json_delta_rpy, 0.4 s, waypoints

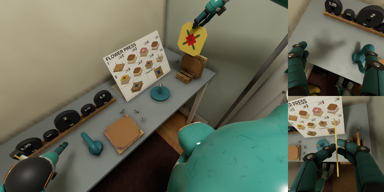R 531 -389 1174, 49 22 -84, 13 -98 -18, 0, tips 0 -6 144, 12 8 146, -12 8 146. L 391 430 1002, 51 27 -82, 46 -89 -1, 126, tips 0 75 145, 12 -74 147, -12 -74 147. Base. Camera 99 184 1483, 55 -30 -78, -56 -83 -7

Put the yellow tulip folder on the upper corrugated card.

{"right": {"position": {"x": -29.4, "y": 154.3, "z": -19.9}, "rotation": {"roll": 9.3, "pitch": 0.9, "yaw": -0.2}, "thumb": {"thumb_x": 0.0, "thumb_y": 18.6, "thumb_z": -10.4}, "index": {"index_x": 0.0, "index_y": -14.0, "index_z": -6.4}, "middle": {"middle_x": 0.0, "middle_y": -15.5, "middle_z": -7.5}}, "left": {"position": {"x": 0.1, "y": 0.0, "z": 0.0}}, "base": {"forward": -0.3, "left": 0.0, "turn_left": 0.0}}
